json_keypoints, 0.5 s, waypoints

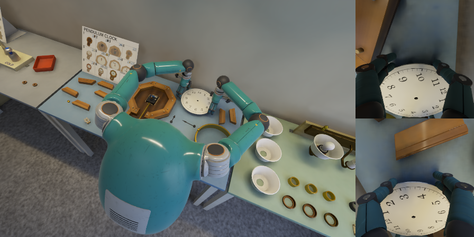R 558 -165 32, -1 0 -100, -100 6 1, 78, tips 0 -46 145, 12 45 147, -12 52 146. L 600 65 33, 1 1 -100, 95 -30 0, 77, tips 0 47 146, 12 -46 147, -12 -49 146. Base. Camera -206 -153 907, 55 16 -82, 38 -92 7
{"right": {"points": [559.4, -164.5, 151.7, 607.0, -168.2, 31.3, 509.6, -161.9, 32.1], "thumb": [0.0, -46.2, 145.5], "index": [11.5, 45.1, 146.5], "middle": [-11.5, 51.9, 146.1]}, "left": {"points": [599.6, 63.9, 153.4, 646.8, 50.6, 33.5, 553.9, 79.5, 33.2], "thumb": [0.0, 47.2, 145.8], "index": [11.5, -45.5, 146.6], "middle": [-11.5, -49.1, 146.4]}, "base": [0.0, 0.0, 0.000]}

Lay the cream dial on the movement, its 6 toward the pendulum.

{"right": {"points": [546.6, -163.0, 220.6, 587.4, -165.5, 100.3, 504.4, -160.1, 100.9], "thumb": [0.0, -44.2, 145.4], "index": [11.5, 44.7, 146.5], "middle": [-11.5, 48.2, 146.4]}, "left": {"points": [585.5, 61.4, 221.5, 625.6, 49.2, 101.7, 546.7, 74.3, 101.3], "thumb": [0.0, 44.4, 145.8], "index": [11.5, -45.1, 146.6], "middle": [-11.5, -45.7, 146.5]}, "base": [-0.2, 0.0, 0.000]}
